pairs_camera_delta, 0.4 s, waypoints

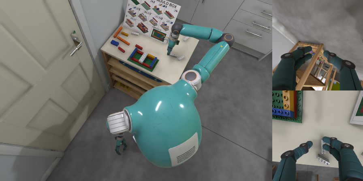R 255 -303 1230, -3 40 92, 32 -87 38, 26, tips 0 -22 145, 12 21 146, -12 21 147. L -136 576 1486, 4 95 31, 78 -22 59, 30, tips 0 24 146, 12 -23 147, -12 -23 147. Base. Camera 1828, 2 -40 -91

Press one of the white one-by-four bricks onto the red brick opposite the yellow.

R: position x=+40 y=-1 z=+19 rotation rx=-0.4 ry=-1.0 rz=-2.3 grip=+1 thumb thumb_x=+0 thumb_y=+0 thumb_z=+0 index index_x=+0 index_y=+0 index_z=+0 middle middle_x=+0 middle_y=+0 middle_z=+0 | L: position x=+0 y=+1 z=+0 grip=-1 thumb thumb_x=+0 thumb_y=+0 thumb_z=-1 index index_x=+0 index_y=+0 index_z=+0 middle middle_x=+0 middle_y=+0 middle_z=+0 | base forward=+0 left=+0 turn_left=+0.0
